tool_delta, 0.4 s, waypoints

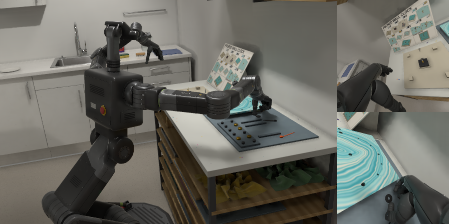R 415 625 1517, -1 100 0, 72 0 69, 19, tips 17 23 106, 17 70 108, 6 43 74, -10 40 66, -21 39 60. L -115 404 1968, 0 100 0, -77 0 -64, 96, tips 15 12 123, 21 -106 124, 4 -106 125, -13 -107 122, -28 -104 102. Base. Camera 645, -3 36 93, 100 7 0

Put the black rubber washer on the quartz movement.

R501501520500500500501t500500500i500500500m500500500r500500500l500500500 L500500500 B500500500
